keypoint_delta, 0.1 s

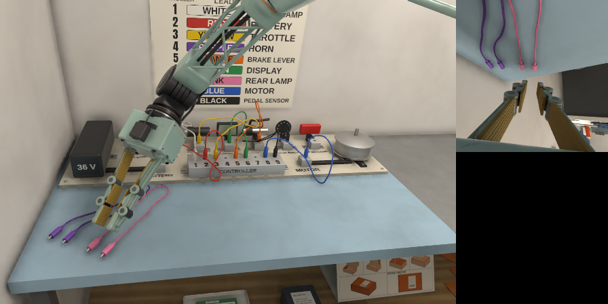R -224 479 546, -35 63 -69, 89 1 -45, 26. Base. Camera 1414, 3 49 87, 100 -6 0

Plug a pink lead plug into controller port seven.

R505521504491486493489486491 B500500500
